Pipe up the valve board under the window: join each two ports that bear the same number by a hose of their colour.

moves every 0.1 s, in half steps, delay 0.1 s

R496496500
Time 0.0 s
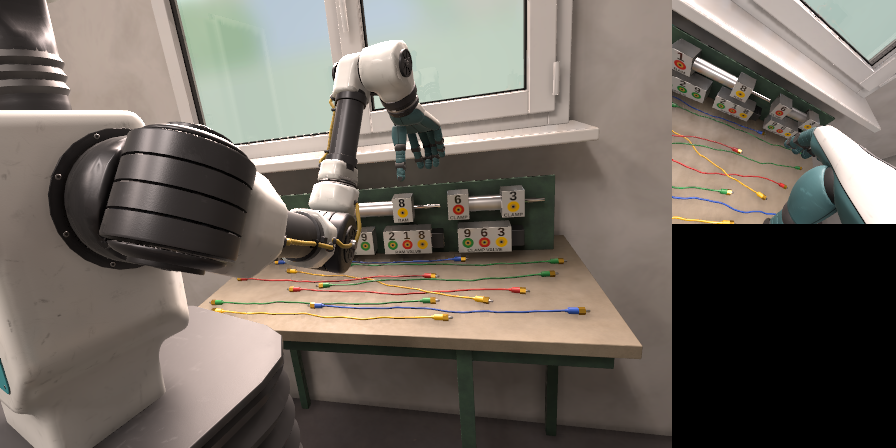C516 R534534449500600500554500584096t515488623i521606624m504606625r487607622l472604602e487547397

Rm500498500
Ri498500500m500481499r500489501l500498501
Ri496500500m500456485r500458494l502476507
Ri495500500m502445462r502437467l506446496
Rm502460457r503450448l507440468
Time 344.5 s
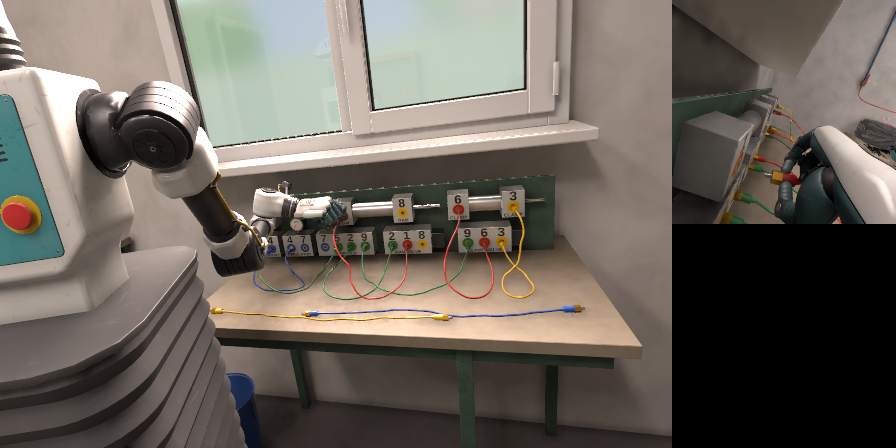C516 R491581521557580518580450466001t514535607i519556609m507546561r489544554l478543550e438563442

hold
hold
R500496498 B500500501
R502496494500502500500 B499499503
R509496488500504500500 B499497507
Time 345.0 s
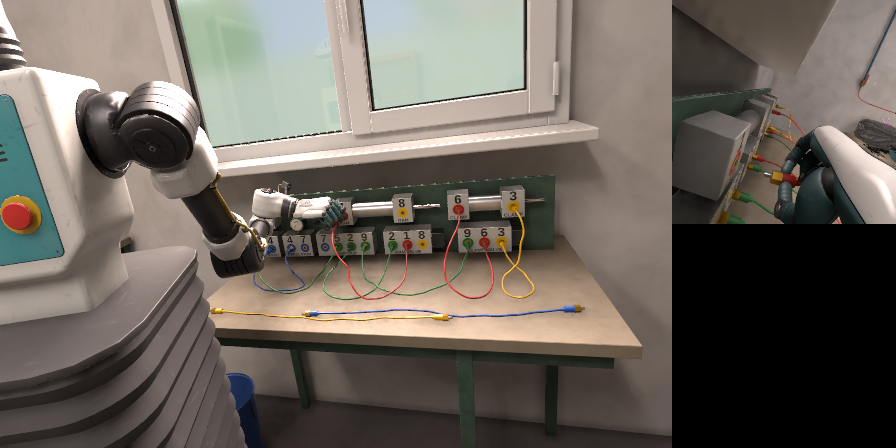C516 R491581521557580518580450467001t514535606i518556609m507546562r489544555l477542550e438563441

R513496483500506500500 B499496511
R517496481500506500500r501499501 B498495515
R519496479500508500500 B497493518
R521496473500508500500 B497492520
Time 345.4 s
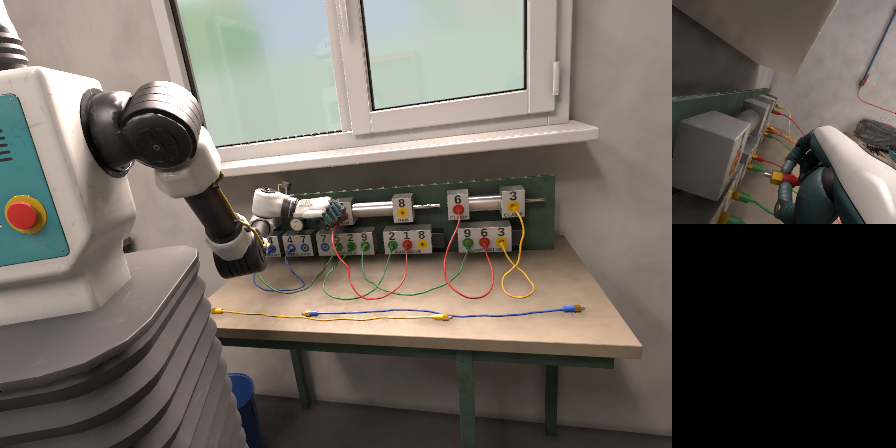C516 R491581521557580517580450466001t514535606i518556609m507546562r489543555l477542550e439564441

R525496471500510500500 B498492521
R525498471500510500500 B498492522
R523496473500510500500 B497492522
R523496471500510500500t503516490l501500500 B497492522
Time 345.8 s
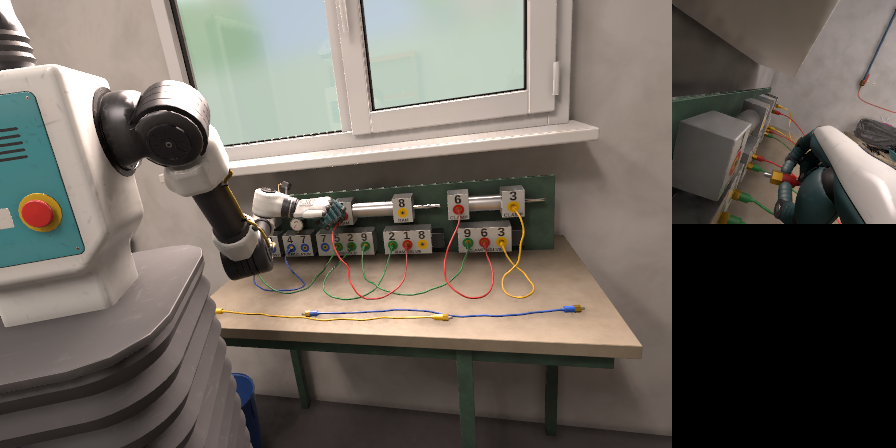C516 R491581521557580517580451466001t514535606i518556609m507546562r490543556l477542551e442565442

R521494471500508500500 B497493520
R519496475500508500500 B498494518
R517496481500506500500 B498495515
R513496485500506500500 B499495512
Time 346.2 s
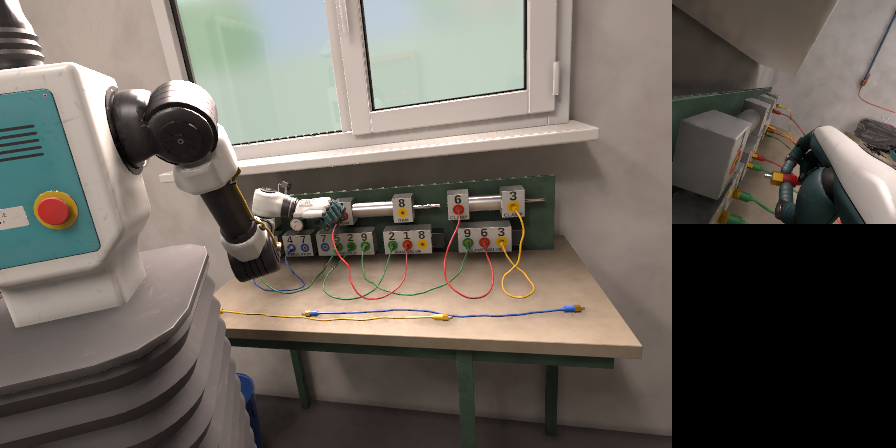C516 R490581521557581517580451467001t513535606i518556609m507546562r490543556l478542551e446566442

R509496488 B499497508
R504496492 B499498504
hold
hold
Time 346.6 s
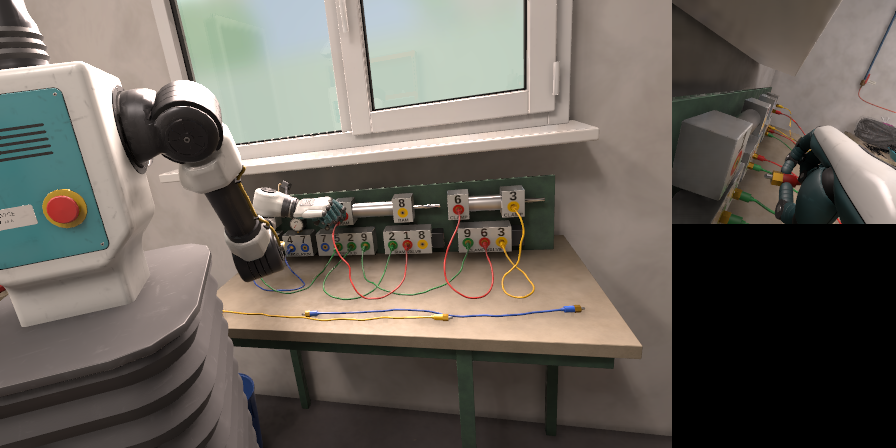C516 R491581521556581517580451467001t513535606i518556609m507546562r490543556l478542551e448566442

hold
hold
R497494488
R493492476
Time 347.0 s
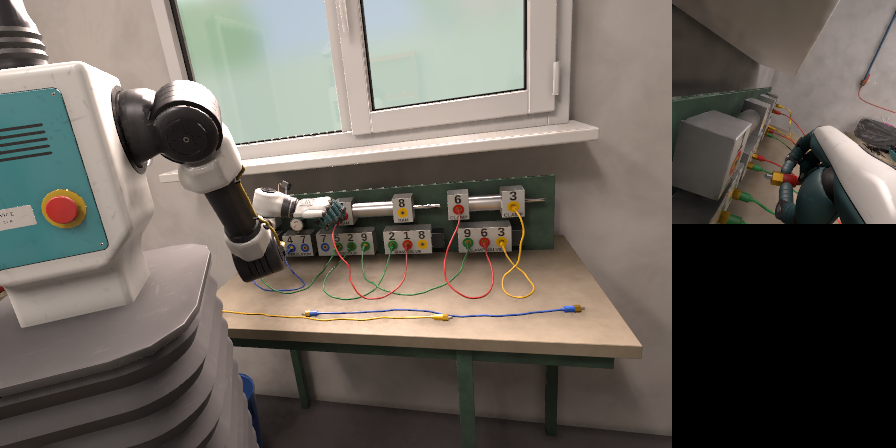C516 R491581521557581517580451467001t513535606i518556609m507546562r490543556l478542551e448567442

R490488464
R488488457
R488488461
R489492472
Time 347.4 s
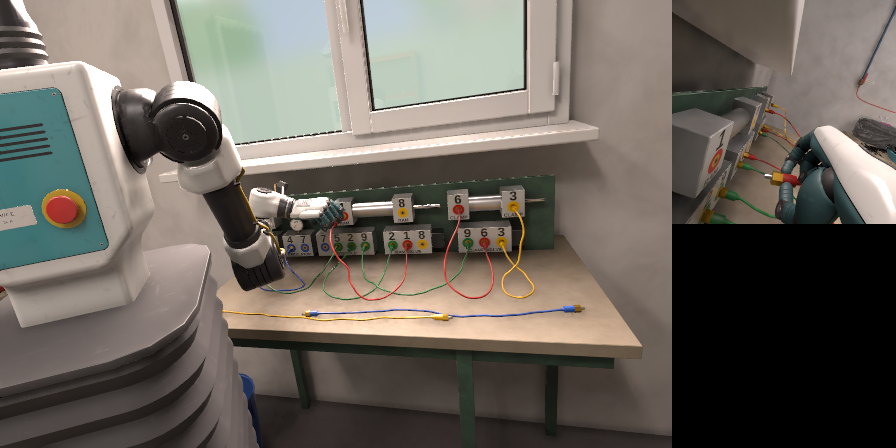C516 R489579514556581518581451467001t513535606i518556609m507546562r490543556l478542551e448569437

R495492484
hold
hold
hold
R500498510500502500500
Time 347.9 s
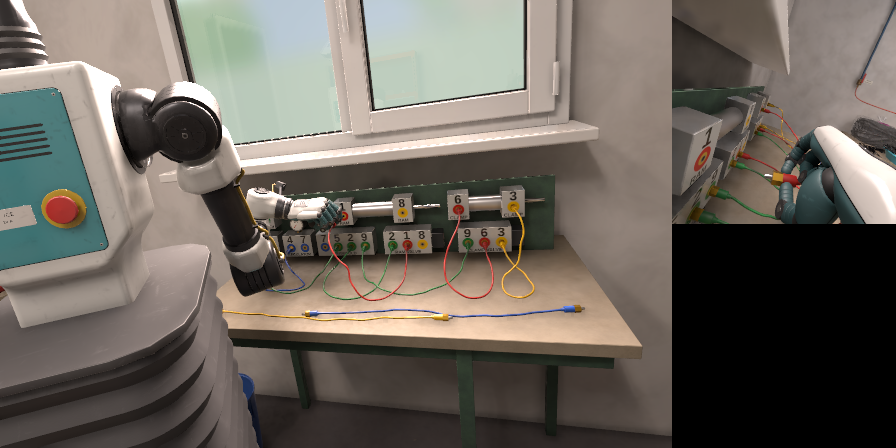C516 R488579511557581517580451467001t513535606i518556609m507546562r490543556l478542551e448571434

R503498520502506498500
R505500526504506498500
R507500526504506498500
R507500526502506500500
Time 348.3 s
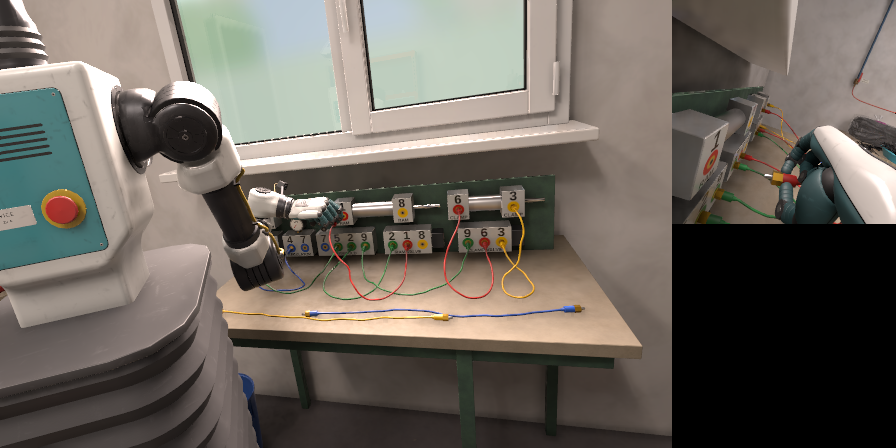C516 R489579515558580517579451464001t513535606i518556609m507546562r490543556l478542551e447569438

R505498526502506500500
R505500526504506498500
R505500526504506498500
R507498526504506498500
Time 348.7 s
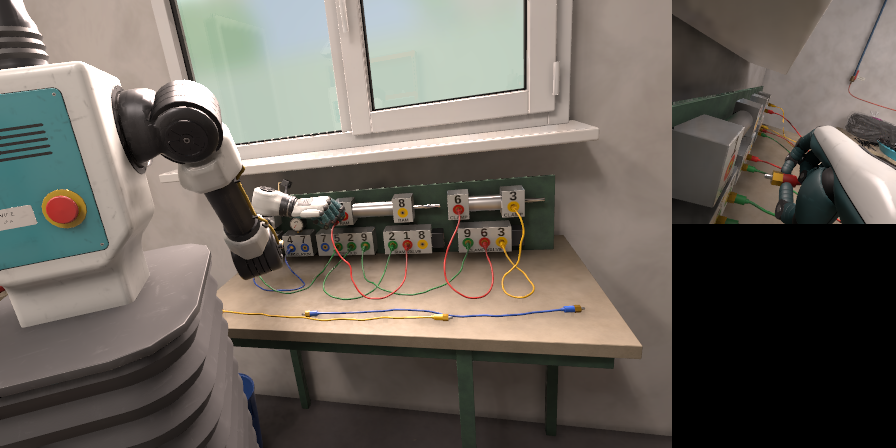C516 R490580520558580515578451460001t513535606i518556609m507546562r490543556l478542551e447565444

R505498526
R505500526502504500500
R505500524502506500500
R505498520
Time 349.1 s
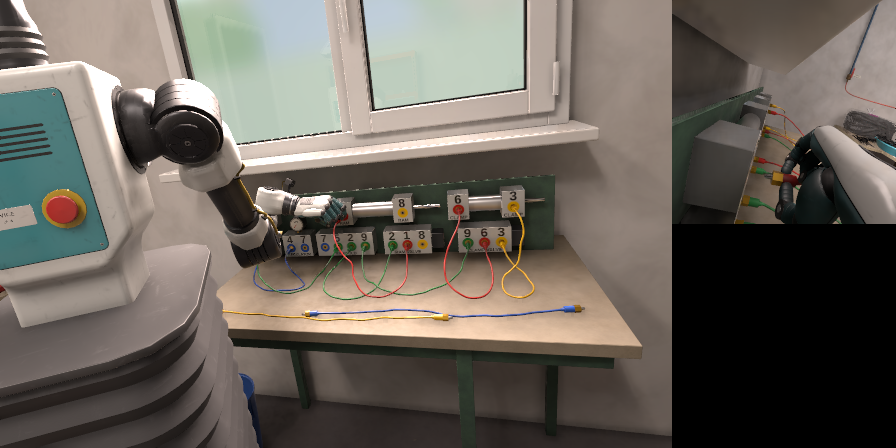C516 R492580526560579515575451456001t513535606i518556609m507546562r490543556l478542551e446561450

R503496514
R503494512
R504494510
R502496506
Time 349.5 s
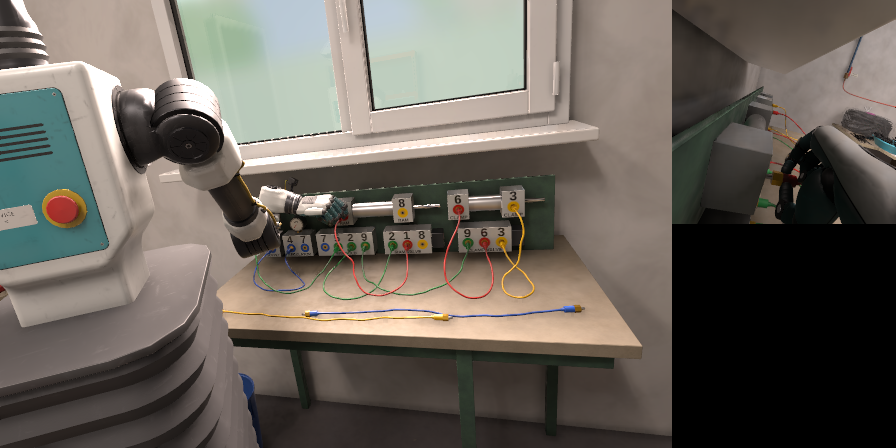C516 R493581529560579514574451454001t513535606i518556609m507546562r490543556l478542551e445557455

Rt504517490i504483489
Rt505520488i504480486m500499501
Rt506522486i505478484
Rt506525483i505476481
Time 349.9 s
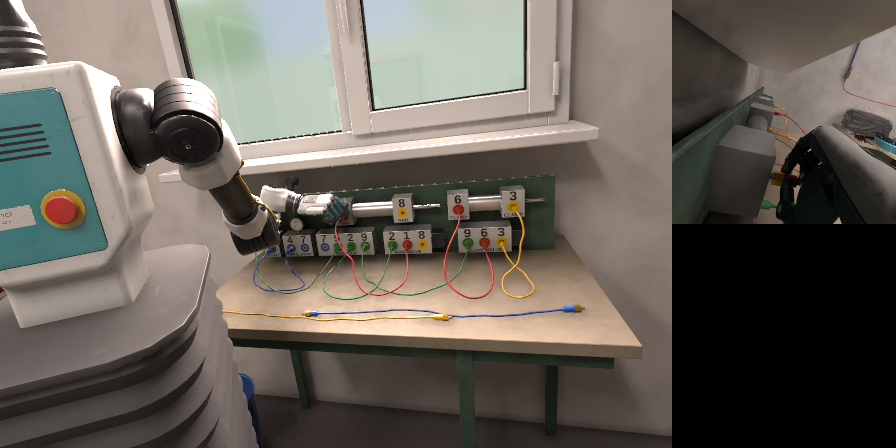C516 R493580530560579514574451454000t512535606i518556609m507545562r490543556l478542551e445556456

Rt506522486i505477483
Rt505519488i504480486
Rt505514492i503483490
Rt505512494i503486492
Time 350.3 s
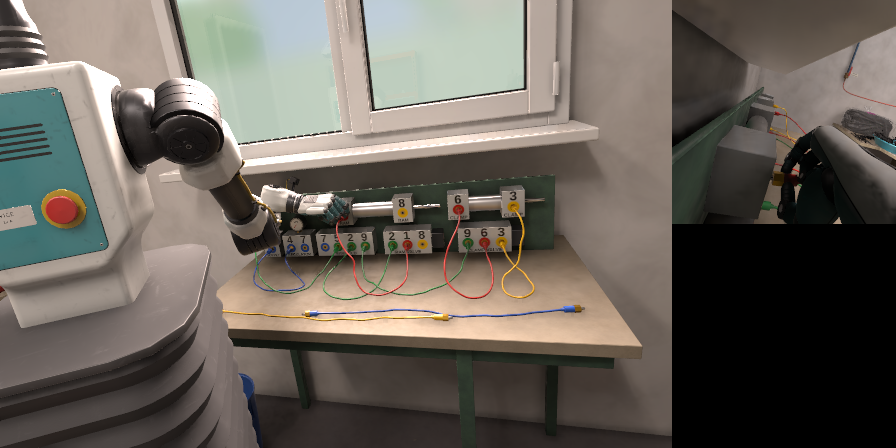C516 R494580530560579514574451454000t511536606i519556609m507545563r490543556l478542551e445556456

R496496502498496500500t504510495i502488493
R496496502494488502500t504509496i502489494
R498498502490482502500t504508496i502490495
R498498502488478503500t504507496i501491495
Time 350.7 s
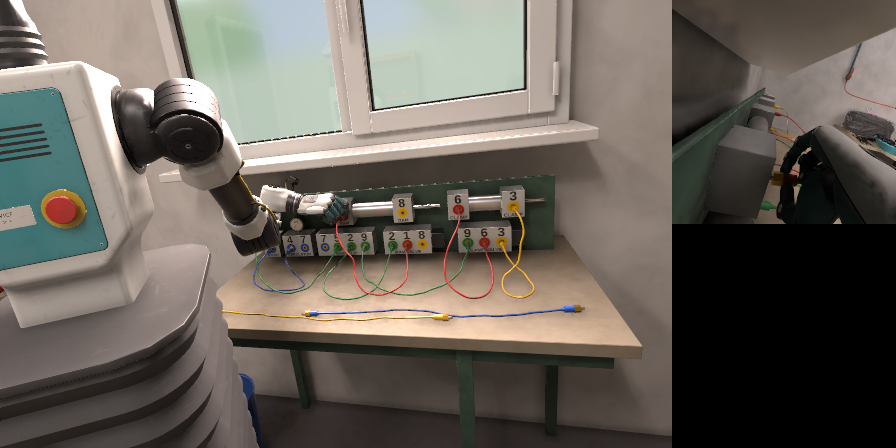C516 R493580530560579515576451457000t511535606i519556609m507545563r490543556l478542551e446557455

R498498502488478503500
R496498502490478504500t504506497i501491495
R496498504492482502500t503506497
R496498504494490502500i501491496
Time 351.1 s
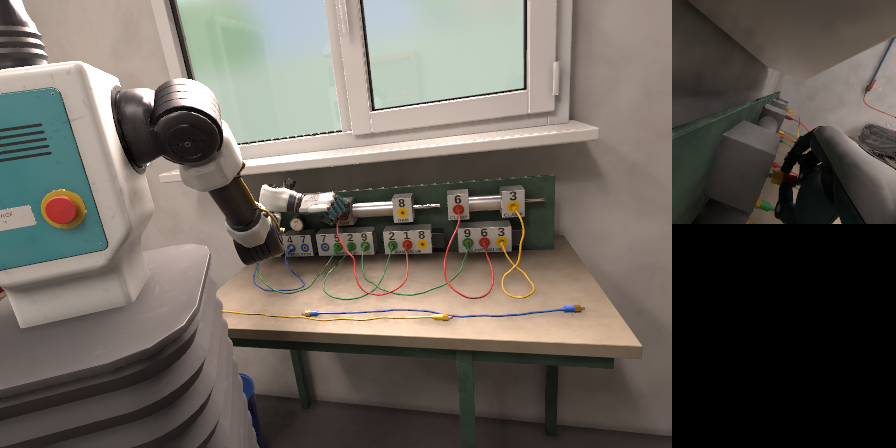C516 R494580530556581516582450471001t514535606i519557609m507545563r490543556l478542551e447561450

hold
hold
hold
R496500504502502500500t502510495i502489494m500500501l501500501
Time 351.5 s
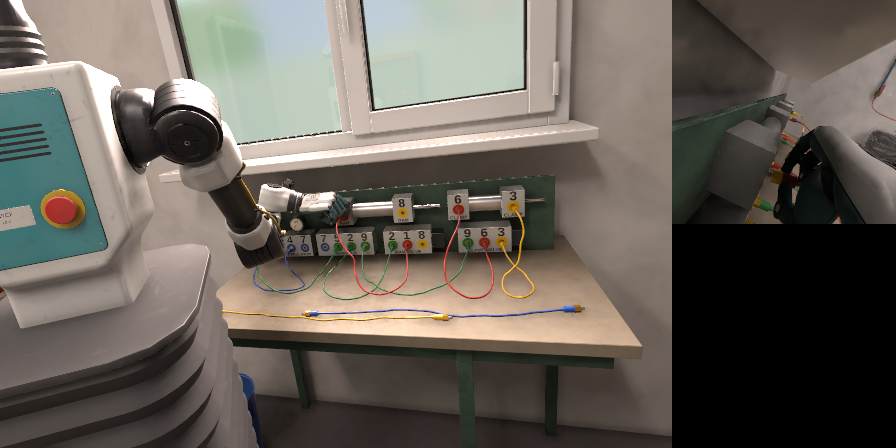C516 R493580530555582517583450476001t514535606i518557610m507545563r490543556l478542551e448562449

R496502504504506498500t503519489i504481487m500500502r500499502l501499502
R494502506506508498500t505527481i506473478
R494502506506508498500t507529478i507471475m499500500r499500500
Ri507471476m500500499l500501499
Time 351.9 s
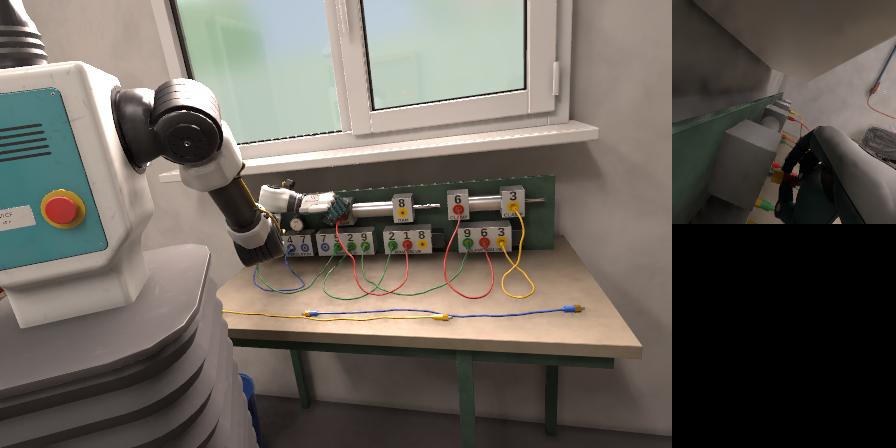C516 R493580530556581517582450472000t513536606i518557609m507545564r490542557l479541552e447561450

Rr500501498
Rm500500499
Ri507470475
hold
R496498508500502500500
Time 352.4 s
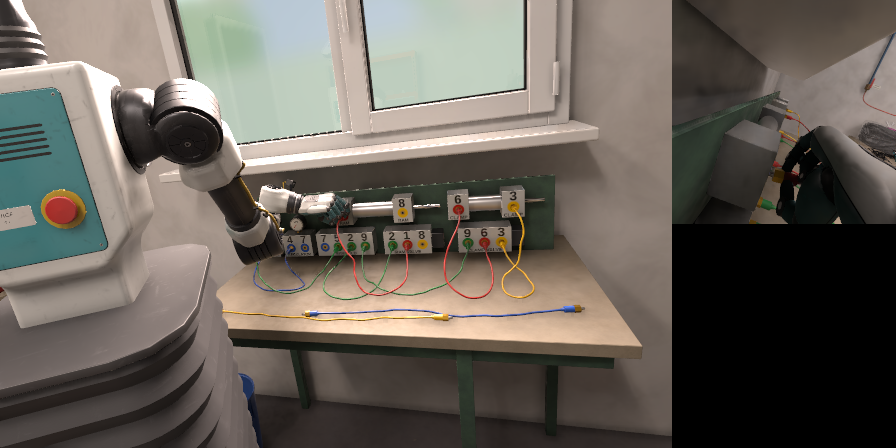C516 R493581531557581517581450469000t513538606i518558609m506545563r490543556l478542551e447560451

R495498514504508498500
R495498518508512498500t507526480
R495498520508514498500
R497500520508512498500
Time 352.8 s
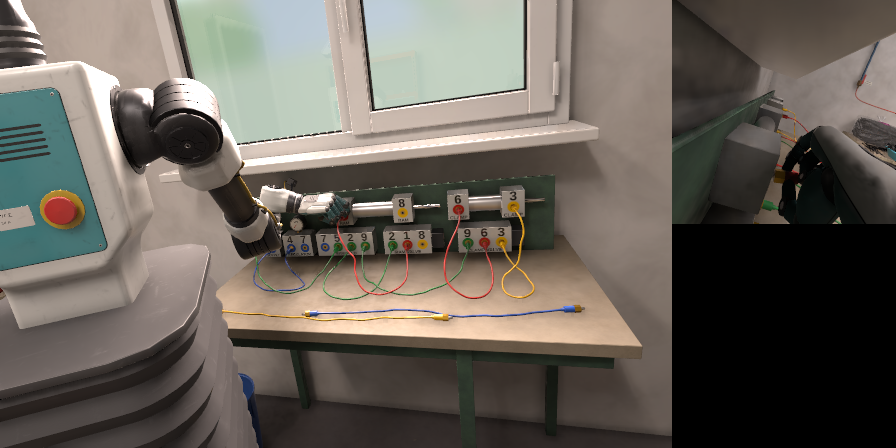C516 R493581531558580516578450463000t511539605i518559609m506545563r490543556l478542551e446558454

R497500520506510498500t511525481
R497498522506508498500
R497498524504508498500
R499498524504506500500
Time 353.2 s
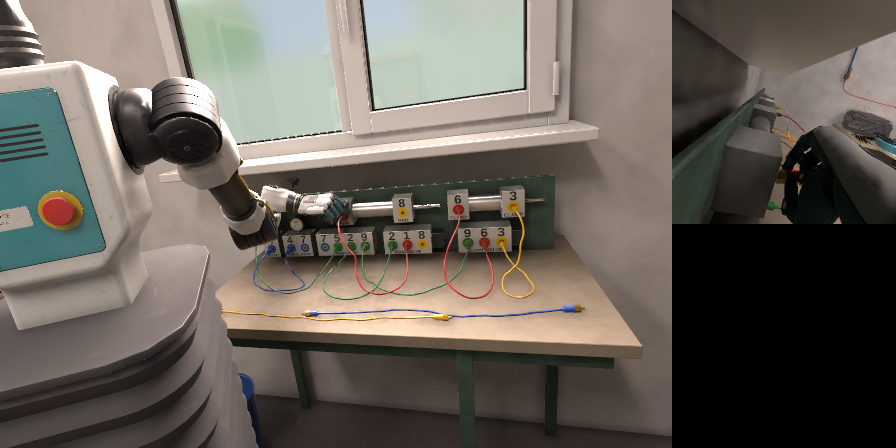C516 R494580532561578514573451453000t508541604i518560609m506545563r490543556l478542551e444554458

R499498524504504500500
R499496524
R499496526
hold
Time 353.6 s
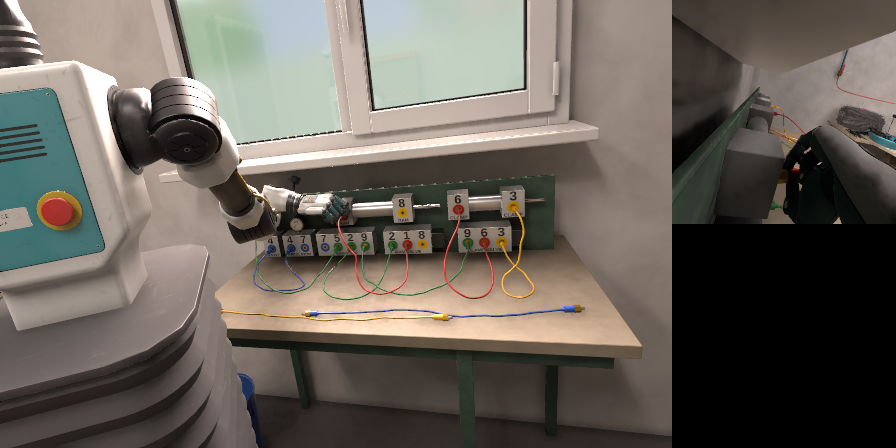C516 R494581532562577513571451449000t507542604i518561609m506545563r490543556l478542551e444551461

hold
hold
R499496524500498500500
R499496526502500500500
R499498526504502500500
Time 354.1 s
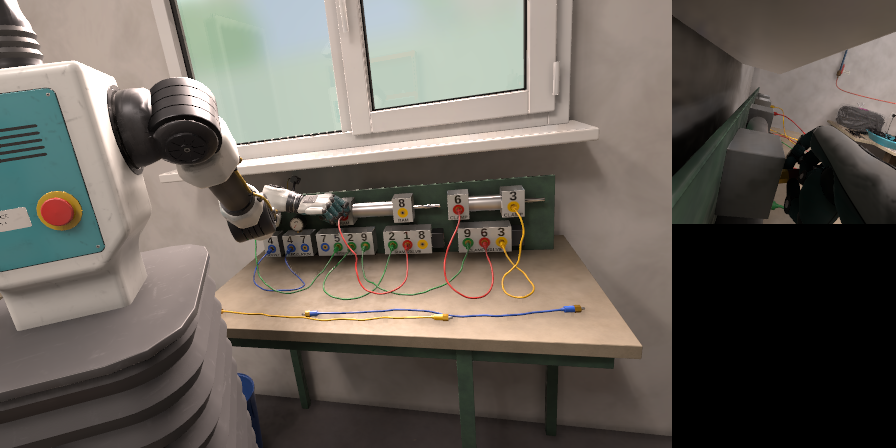C516 R494581533562577513571451449000t507543604i518562609m506545563r490543556l478542551e443551461

R499498526504504500500
R499498526504504500500
hold
R499498526502500500500
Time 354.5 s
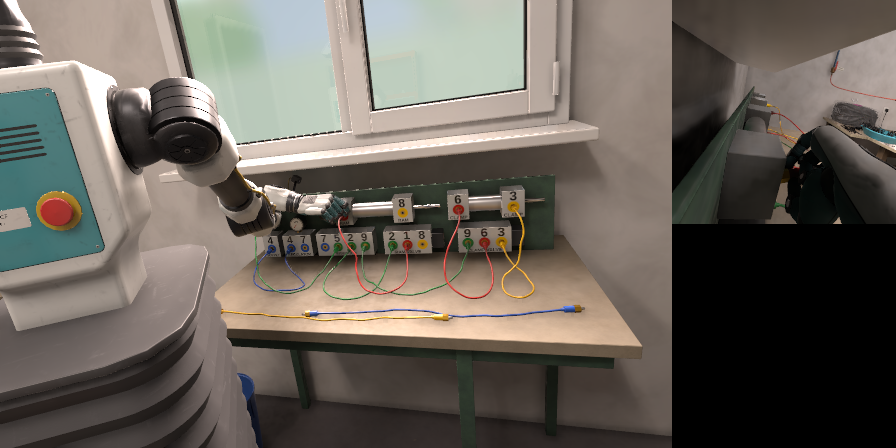C516 R494581533564576512568452444000t506544603i518563609m506545563r490543556l478542551e443548464

R497498526502500500500
R497498526502500500500t515519484
R499498524502500500500
R499496524
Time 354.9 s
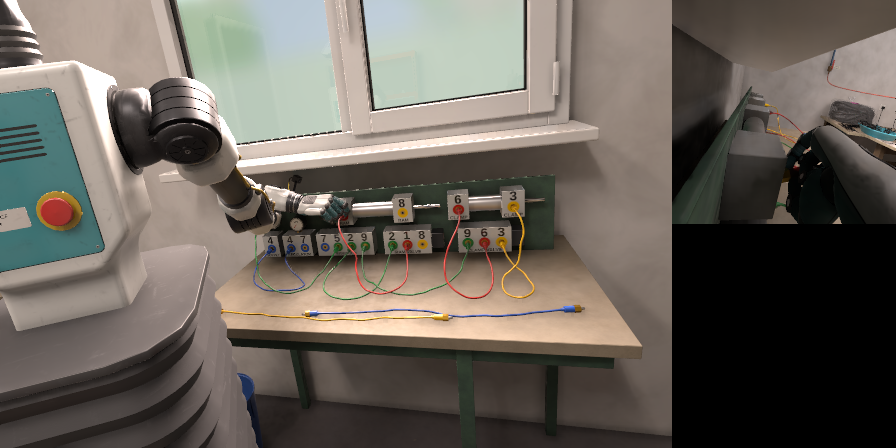C516 R494581533564576512567452443000t506545603i518563609m506545563r490543556l478542551e442546465

hold
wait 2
R499498526500498502500
R497498526502500502500
R497498524502500500500
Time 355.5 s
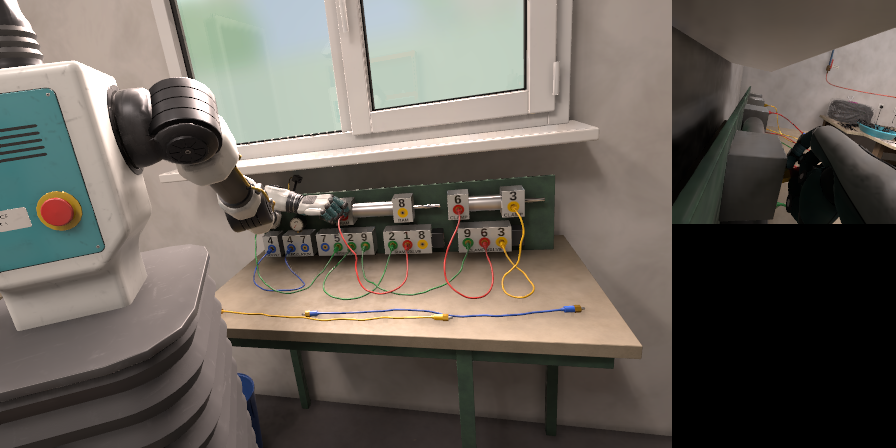C516 R494581533564576511566453442000t506545603i518563609m506545563r490543556l478542551e442546466

R497498524502502500500
hold
R499498524500494502500
R499498524500494502500
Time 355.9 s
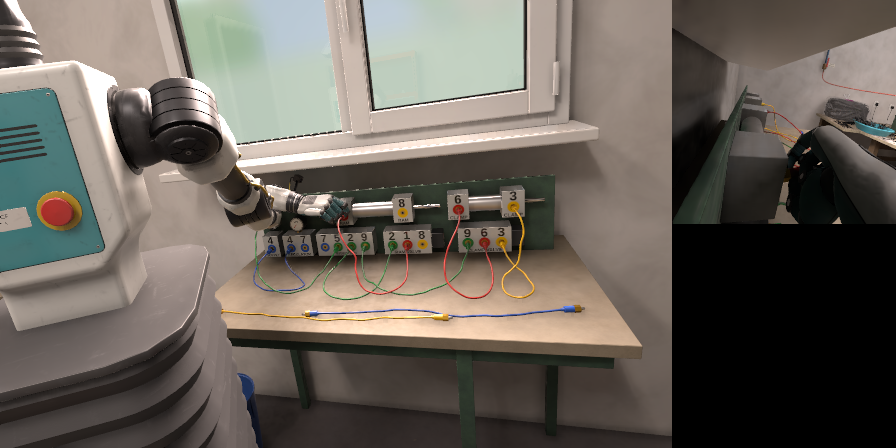C516 R494581533565575510564453439000t506545603i518563609m506545563r490543556l478542551e441543467

R499498524502500500500
R497494522506508498500
R493492518506510498500
R495488516506508498500
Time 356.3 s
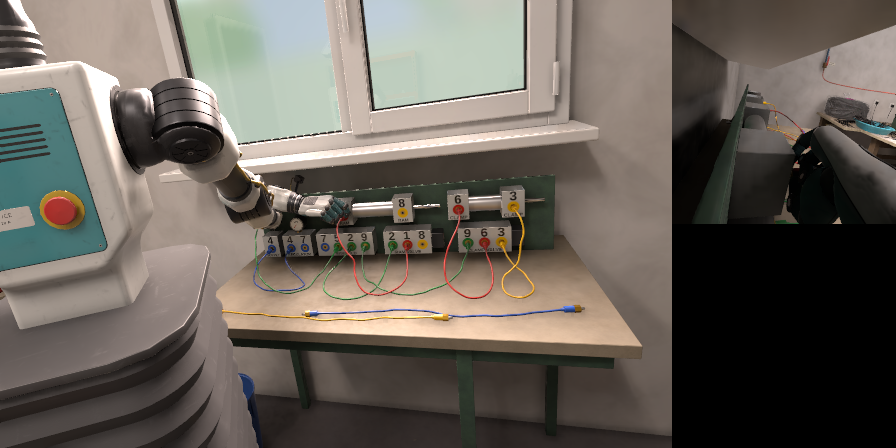C516 R494582535565575511563454438000t506545602i518563609m506545563r490543556l478542551e441541469

hold
hold
hold
R495490516498492502500
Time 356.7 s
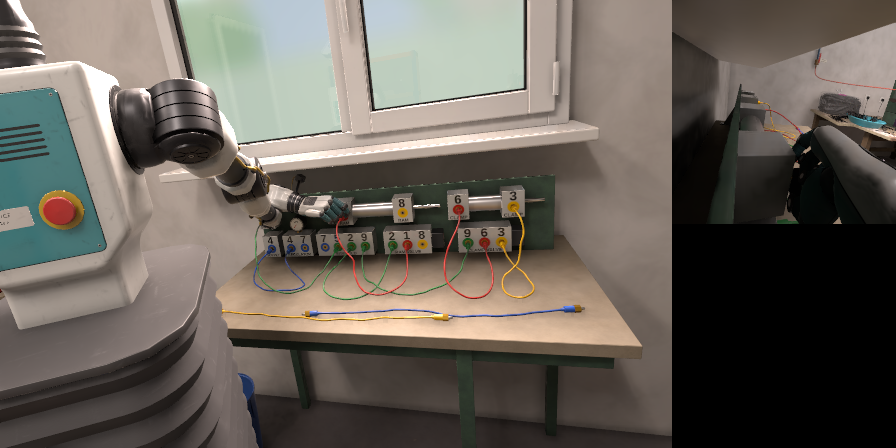C516 R494582535566574509560455434000t505546602i518562609m506545563r490543556l478542551e440531474

R495490512494486502500
R496490508492482504500
R496492506492480504500
R496492504488474503500
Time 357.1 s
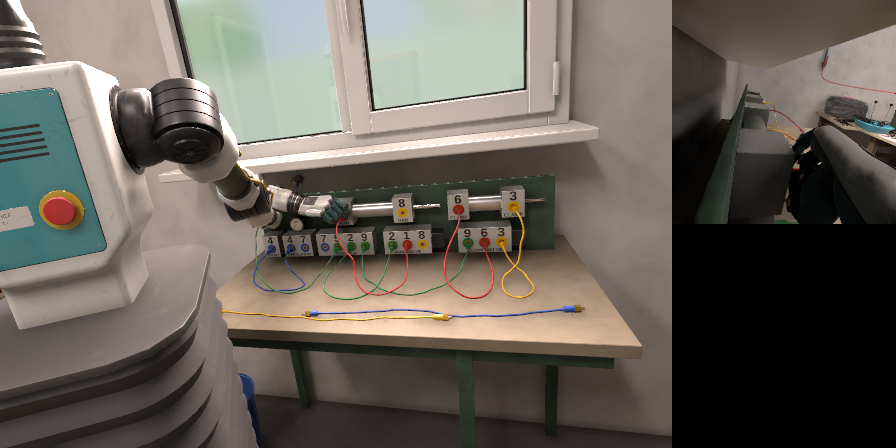C516 R494582535564576511565454440000t506545602i518562609m506545563r490543556l478542551e441542468

R496492500484468503500
R498492496482464505500
R498492494482464505500
R498492494486474503500
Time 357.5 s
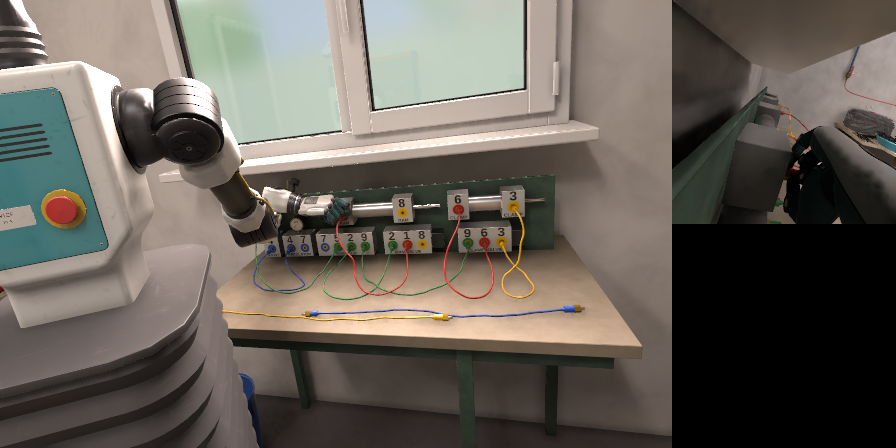C516 R494582534560579515576451457000t508543603i518562609m506545563r490543556l478542551e444554458

hold
hold
hold
R496492496
R496494494500498498500
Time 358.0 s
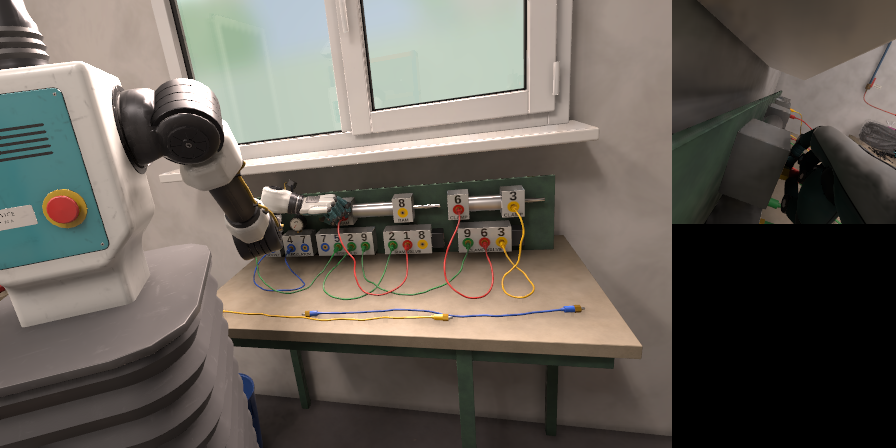C516 R494582533557581516581450468000t510542603i518562609m506545563r490543556l478542551e446558453

R496494492
hold
hold
hold
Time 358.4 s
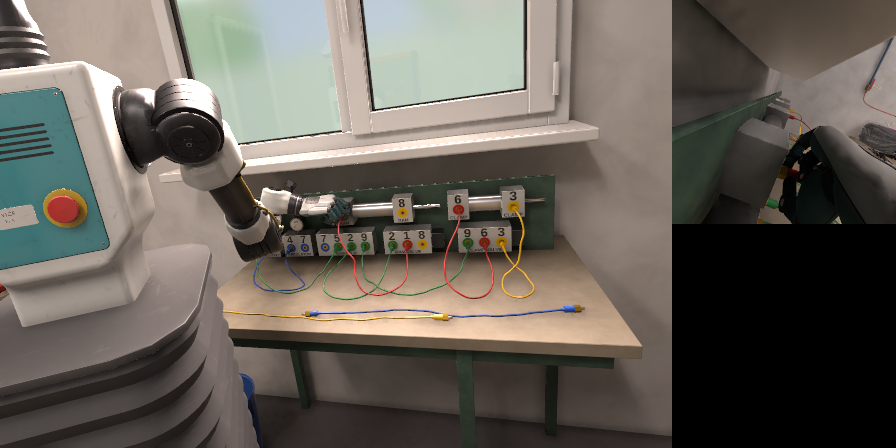C516 R494582533557580517580449469000t512542603i518562610m506545563r490543556l478542551e446559452

R498496496
hold
Rt507521484
hold
R498494498500500500500t506518487i506470479
Rt502508495i502486493
Rt500499500i500501500
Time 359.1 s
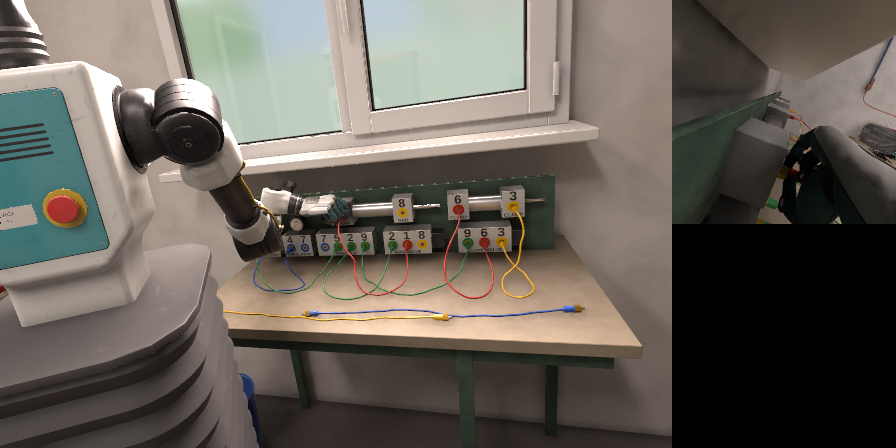C516 R494582533557580516580449468000t512541603i518561610m506545563r490543556l478542551e446559452

Rt501498500i500504500
Rt500497501i500505499
R498498496t501489501i499508498m500499504r500498503l500498502
Rt503487502i499506498m500498507r500497504l501498503
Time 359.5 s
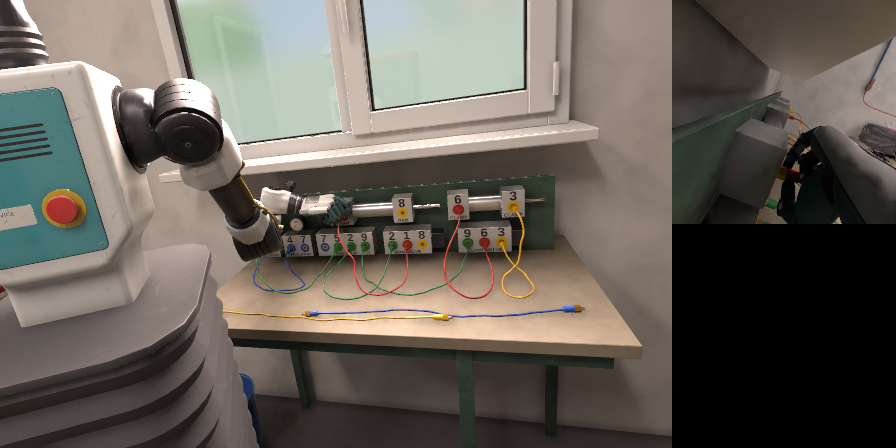C516 R493582533557580516580449469003t512537604i518565609m506545563r490543556l478542551e446559453

Rt504491502i499501499m500498507r500498506l501498506
Rm500500506
R494488498502500500500t502500501m500500502
R490476496504500500500t501500500m500500503r500500502l500500502
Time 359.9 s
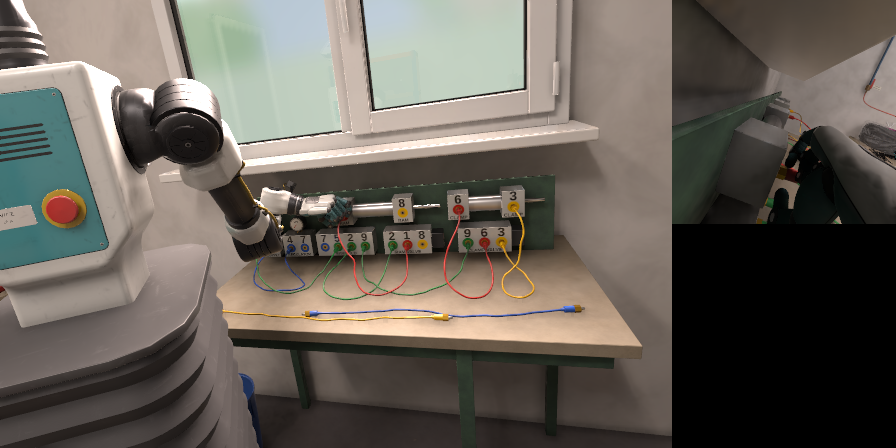C516 R493582533557580517580449469014t516526606i517568608m506543571r490540563l479539557e446559452

R481468487m500501503r500500502l500500502
R473464475498500500500r500500502
R470466451484500495500r500500502
R479472427468502491500
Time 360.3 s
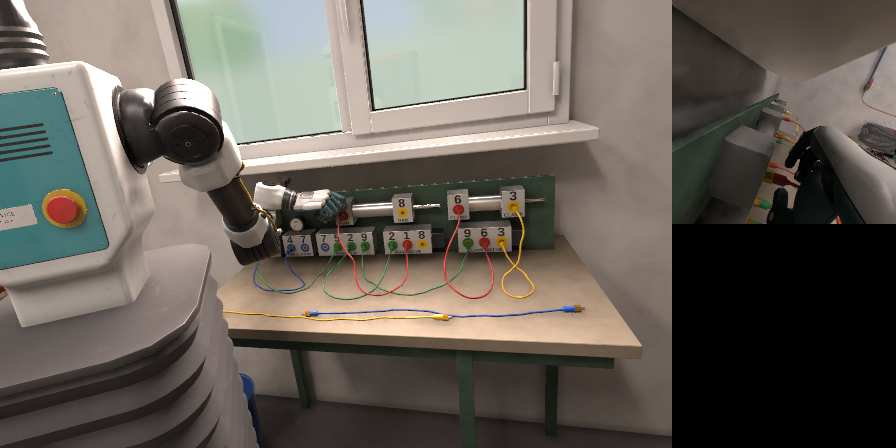C516 R490577530557580517580449469014t517527606i517568608m506544574r490540565l479539559e445561451

R516474419465506486500
R561470423471510485500
R603480440486512489500
R624502459502512500500
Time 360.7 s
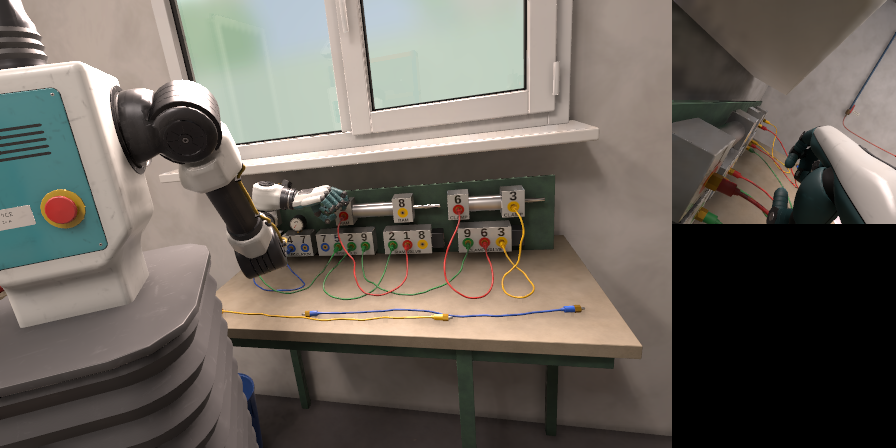C516 R496572514564577498574437477014t517526606i517568608m506544574r490540566l479539559e449565444

R627524476517512513500
R625540481525514519500
R621550481535520526500
R617558479541526528500
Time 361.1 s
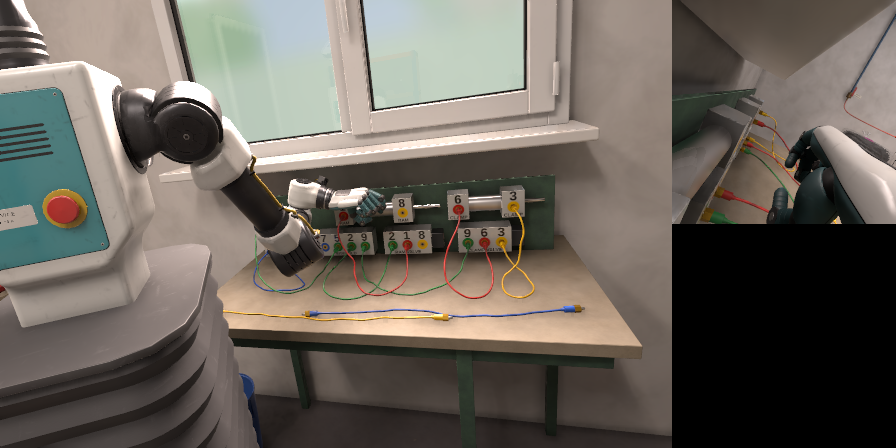C516 R520578510557582502577447464014t517526606i517568608m506544574r490540566l479539559e468564439

R607560475545532528500
R597562468547538526500
R582562464545544524500
R570562457543550524500
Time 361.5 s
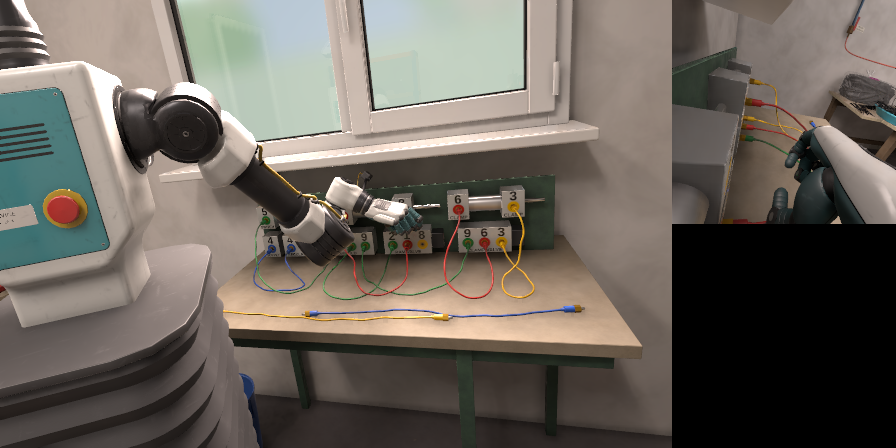C516 R539589506545588515574473439014t517526606i517568608m506544574r490540566l479539559e484558436

R550556456533546519500
R534544461523536513500
R515526475514522509500
R505508488
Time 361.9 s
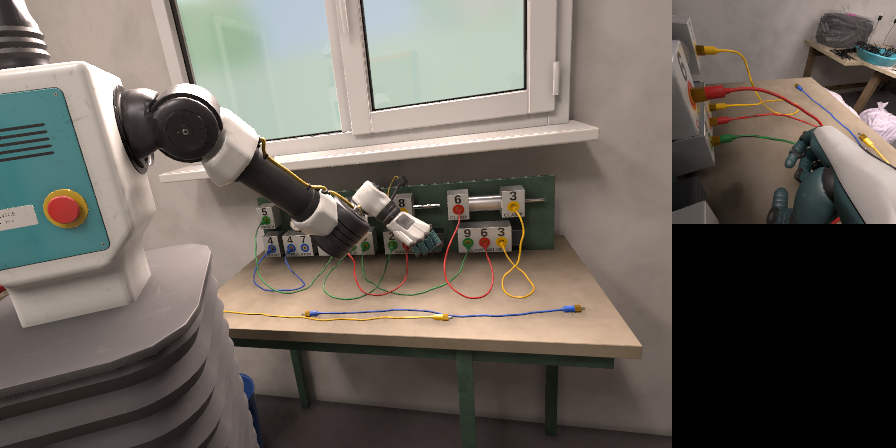C516 R550602498539589524552500415014t517526606i517568608m506544574r490540566l479539559e492554433

hold
R498496498
hold
B501502498
B504510489
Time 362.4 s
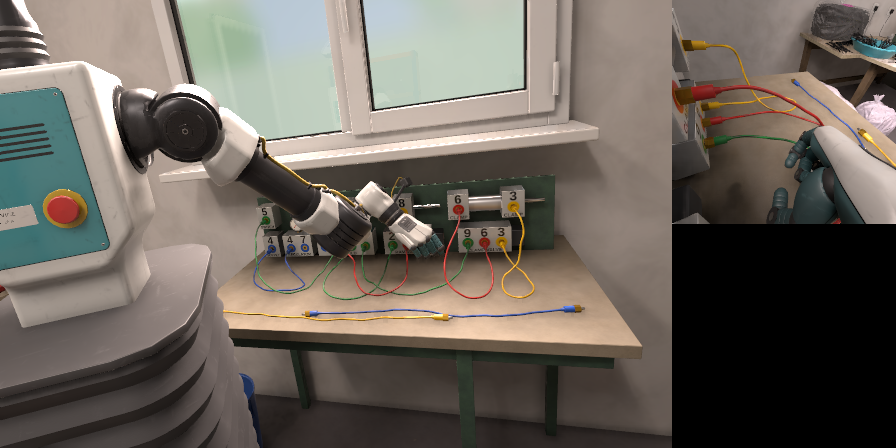C516 R551603498539589524550502414014t517526606i517568608m506544574r490540566l479539559e493554432

B509523476
B515537462
B520548451
B523555443
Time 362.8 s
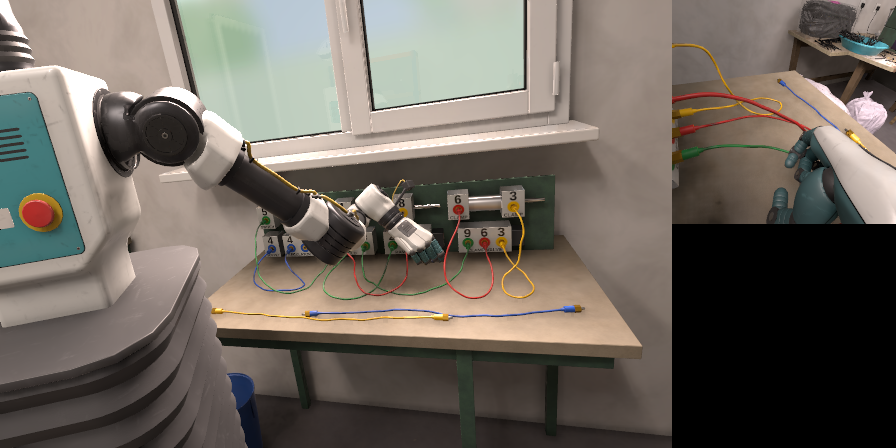C516 R549603489540589522545502411014t517526606i517568608m506544574r490540566l479539559e487554427

B524557441
B524557441
B521550448
B517542456
